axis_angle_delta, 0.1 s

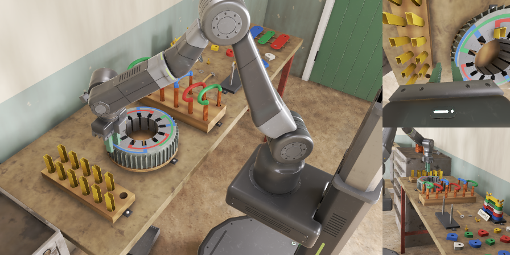R 511 257 125, 1 0 -100, 11 -99 0, 24. Base. Camera -65 776 891, 37 -64 -67, -84 -54 5

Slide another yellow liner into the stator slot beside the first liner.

position: -3.0 4.7 0.0; rotation: 0.09 0.10 -0.99 3.5
base: 0.0 0.0 0.0
